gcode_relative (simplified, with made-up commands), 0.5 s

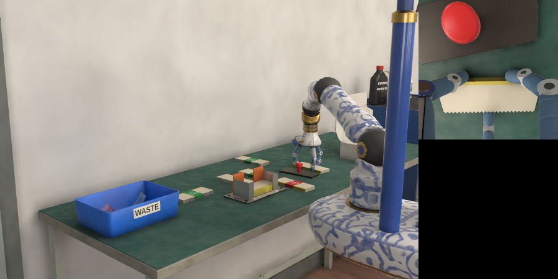R 539 -388 834, 0 0 -100, 79 -61 1, 70, tips 0 -41 146, 34 16 145, -44 26 146. Base. Camera -591 1356 1387, 69 -70 -21, -71 -70 -1

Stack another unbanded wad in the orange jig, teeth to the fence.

G91 G1 X0.0 Y0.3 Z9.6 A0.1 B0.3 C0.0 S54.9
M100 (index) -0.9 4.1 0.7
M100 (middle) -0.5 -1.2 0.0
